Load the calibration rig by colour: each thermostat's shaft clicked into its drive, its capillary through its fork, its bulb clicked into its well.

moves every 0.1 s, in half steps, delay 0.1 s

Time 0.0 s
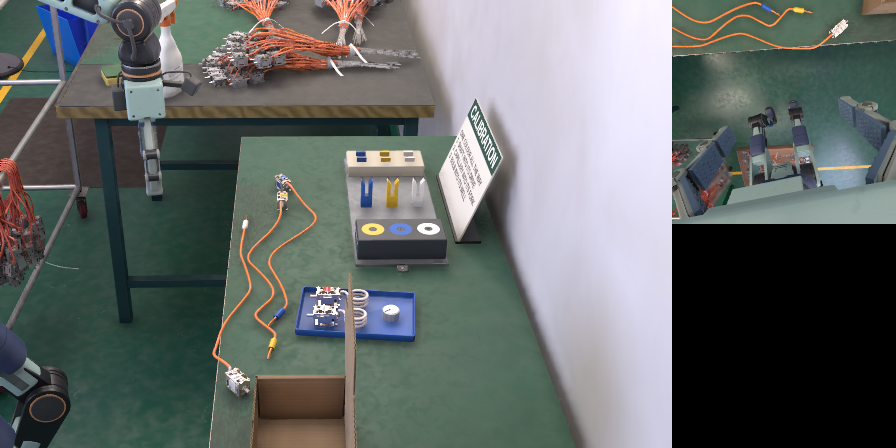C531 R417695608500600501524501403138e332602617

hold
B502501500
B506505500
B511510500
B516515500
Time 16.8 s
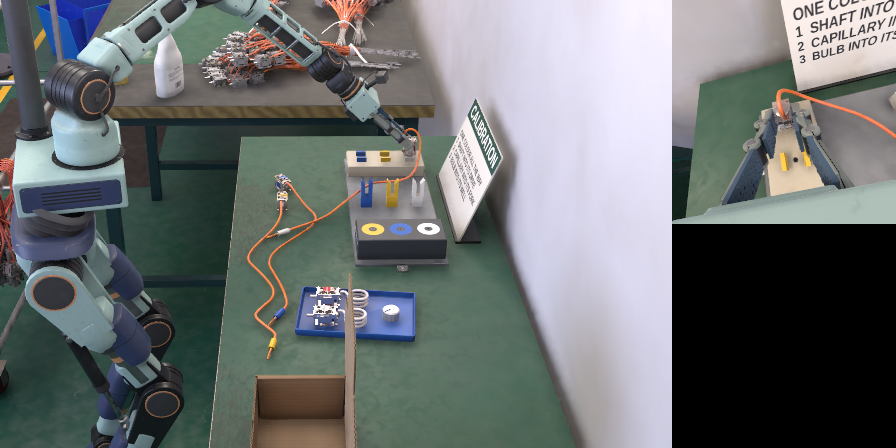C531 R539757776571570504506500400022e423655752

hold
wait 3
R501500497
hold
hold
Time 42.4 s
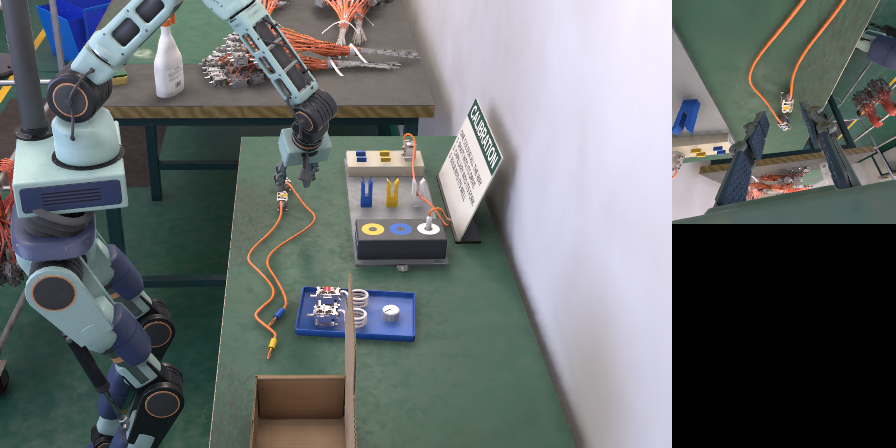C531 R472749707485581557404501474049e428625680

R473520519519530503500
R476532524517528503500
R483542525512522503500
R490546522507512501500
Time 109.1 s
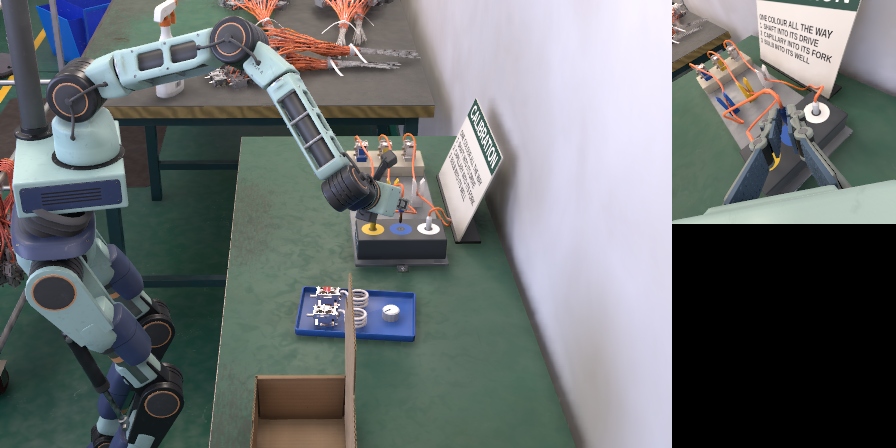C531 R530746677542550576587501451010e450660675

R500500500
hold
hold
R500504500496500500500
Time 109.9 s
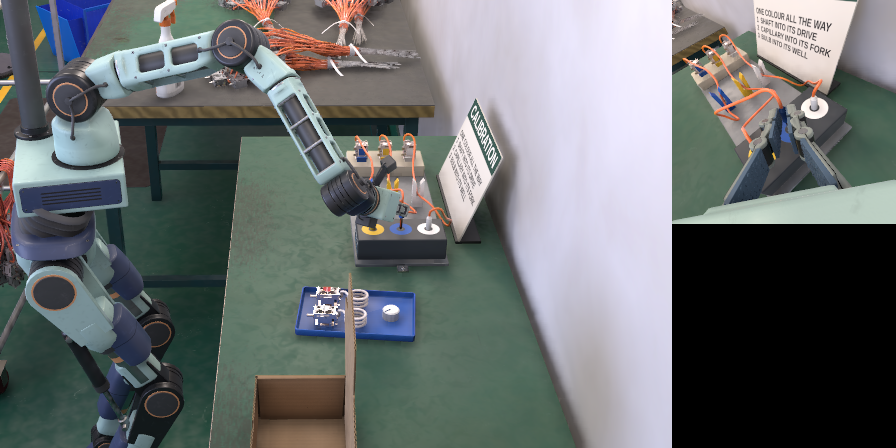C531 R530749676542552574587500451010e451661676

R500518500
R500510500
R500504500
hold
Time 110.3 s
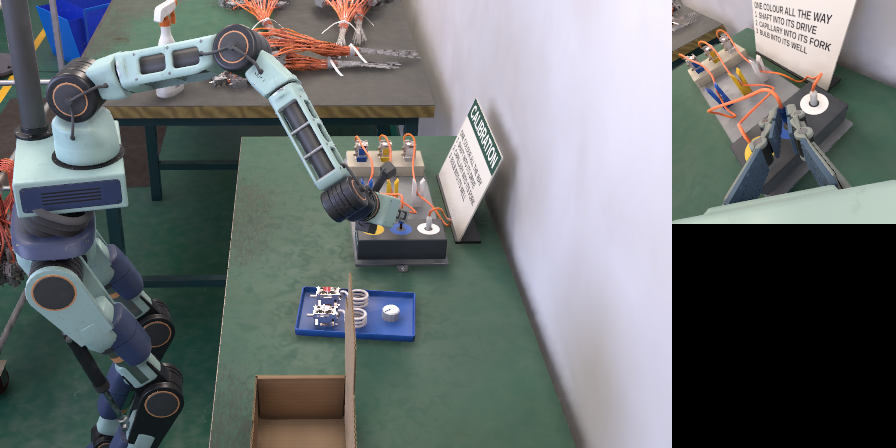C531 R530752676542552574587500451010e451663675

hold
R500514500
R500530500
R500536500
R501536502
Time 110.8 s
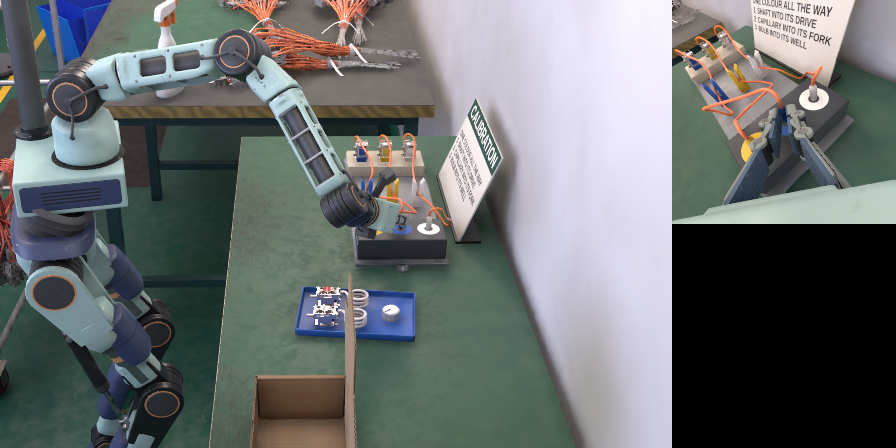C531 R530756676542551575587500451010e452666674

R501538502
R501548502
R501550502
hold
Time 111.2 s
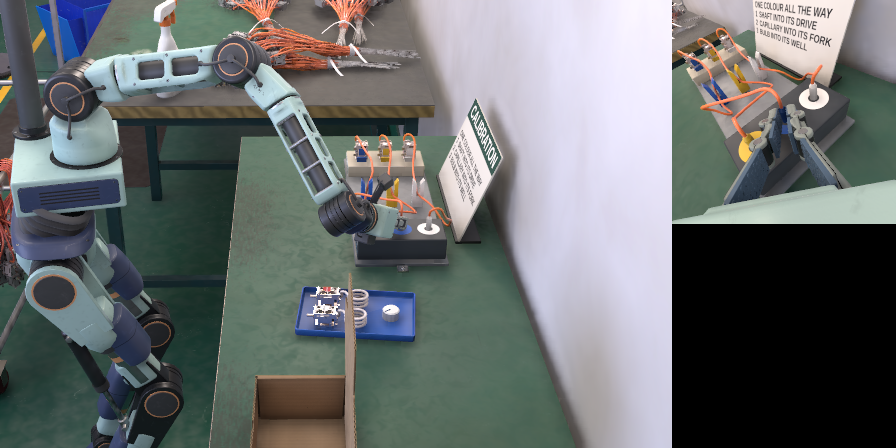C531 R530756676544548576587499451010e452669672

R502550504
R502550504491502509500
R502548504
R502534504
R502520504
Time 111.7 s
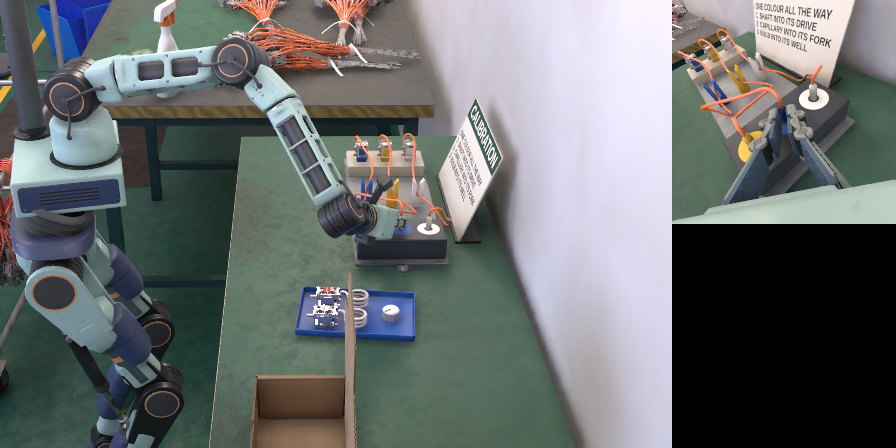C531 R530756676544548576587499451010e452669672

R501508502
R502498504
R502496504
hold
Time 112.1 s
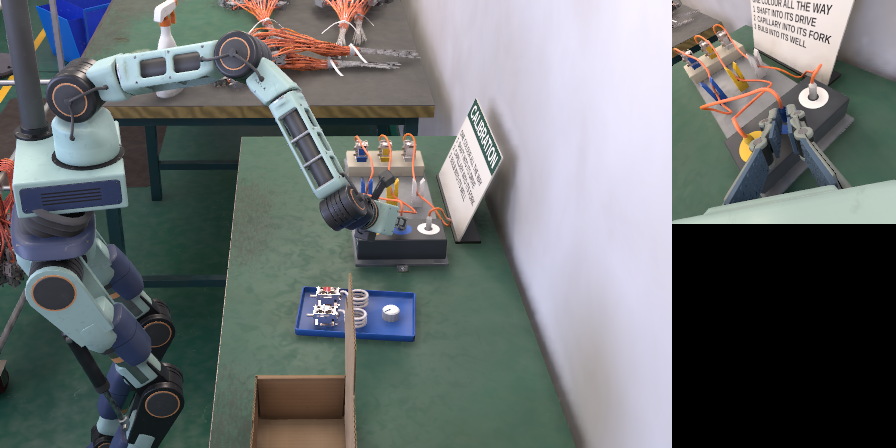C531 R530756676542552574587499451010e452665674

hold
R501496502500500500520
hold
hold
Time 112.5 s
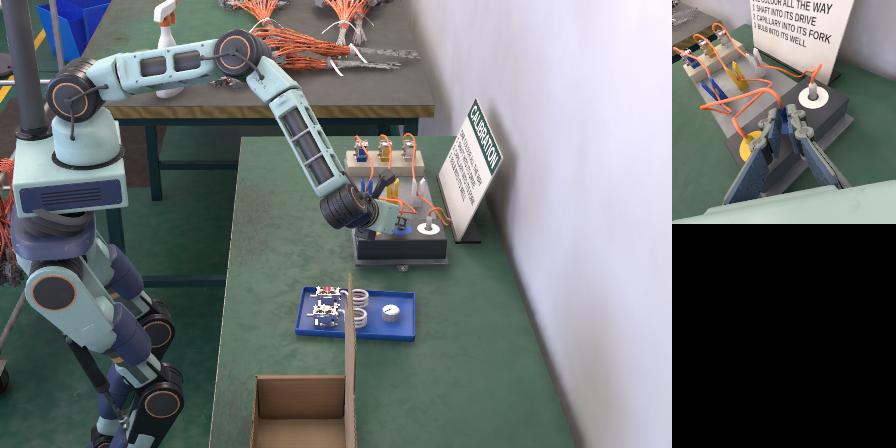C531 R530755676542552574587499451015e452665675

hold
hold
hold
R495492489e500500500
R482478471
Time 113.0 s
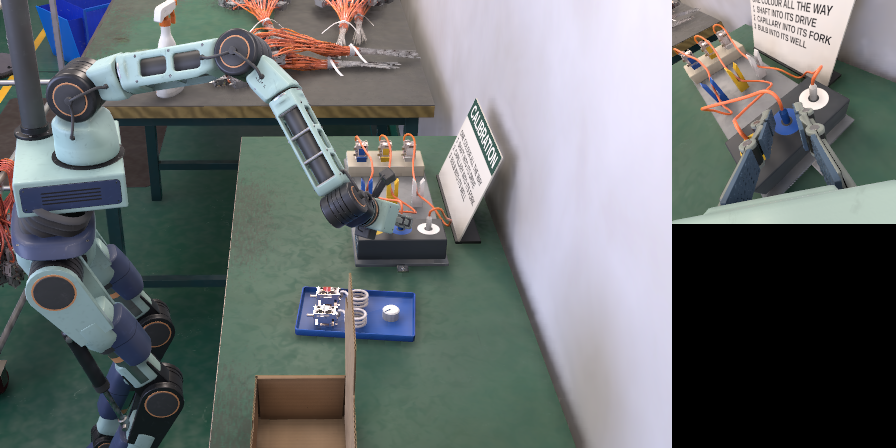C531 R530755676542552574587499451030e452665675

R470456463499502503510
R457432467495506504500
R449414484492510506500
R446408507488510508500
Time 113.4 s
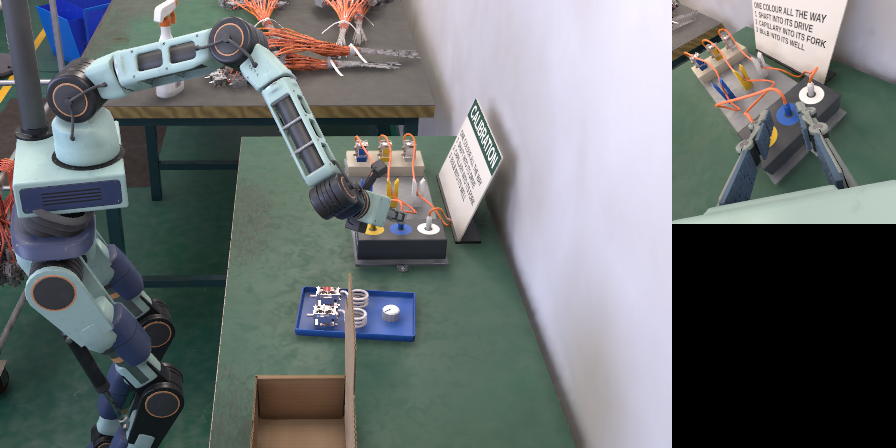C531 R524746670543554572586500448040e449657675

R442410522487512510500
R432414530485512511500
R423428534484510514500e419402574
R414442538482510514500e409410571
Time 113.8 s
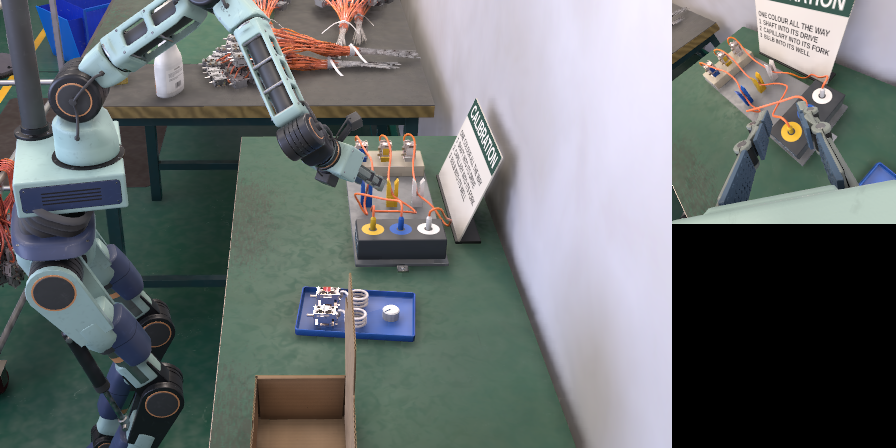C531 R511727673546563562580500440040e436633688

R409468541483508516500
R404500541481506517500
R419524534483504516500
R441530524487502515500
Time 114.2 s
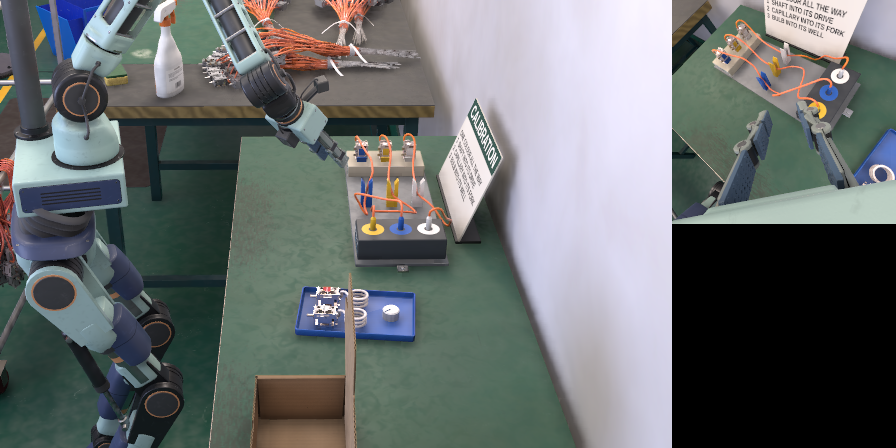C531 R489720682542577548576500435040e413614703

R465524514492500510500
R487512506
hold
hold
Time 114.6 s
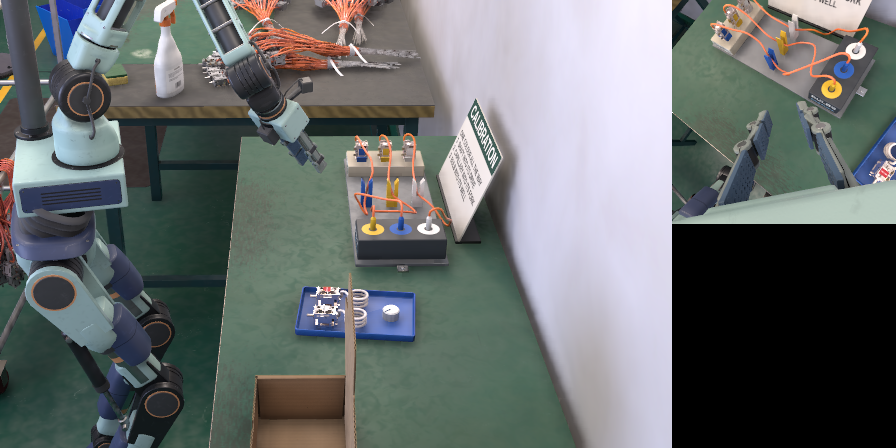C531 R483724685538581544575501434040e410612704

hold
hold
hold
hold
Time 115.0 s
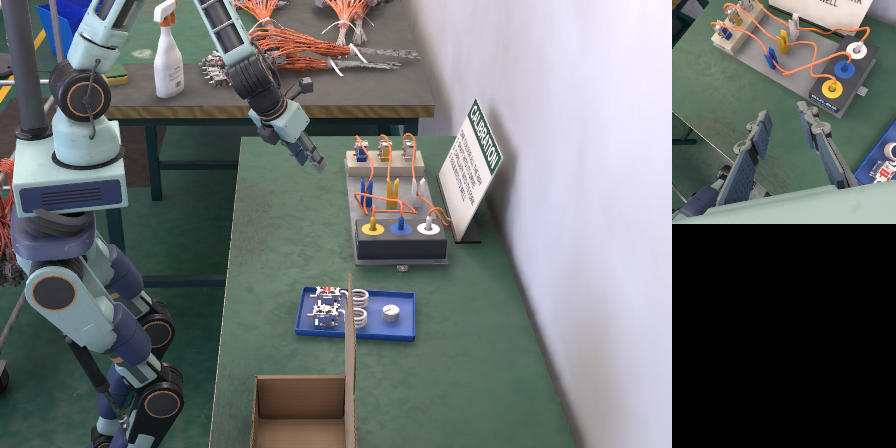C531 R483724685538581544575501434040e410612704

hold
hold
hold
hold
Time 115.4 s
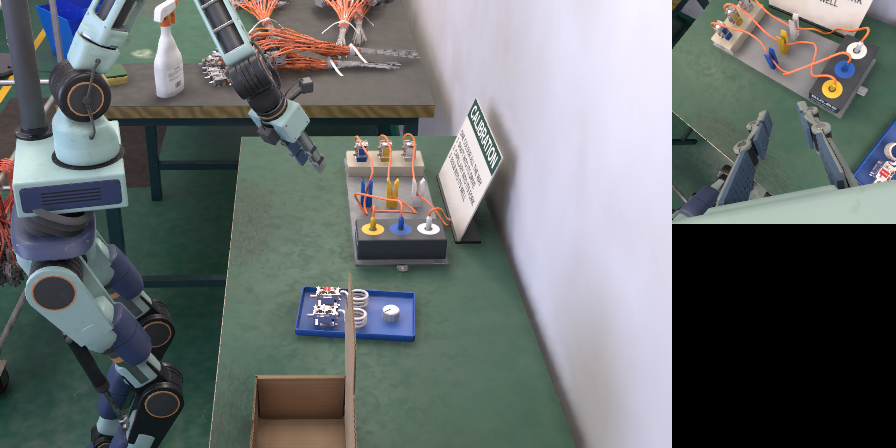C531 R483724685538581544575501434040e410612704

done
